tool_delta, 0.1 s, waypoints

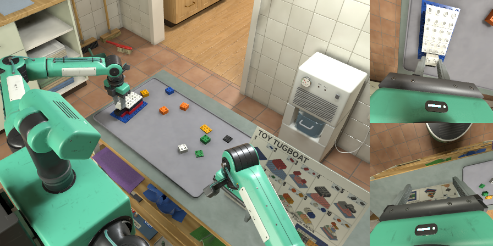R 144 903 541, 0 100 0, -69 0 72, 110. L -282 1080 1157, 0 100 0, 82 0 -57, 31. Base. Camera 1158, 1 72 69, 100 -1 0

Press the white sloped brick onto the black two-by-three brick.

R501499500500500500500 L500500500500500500487 B501500500
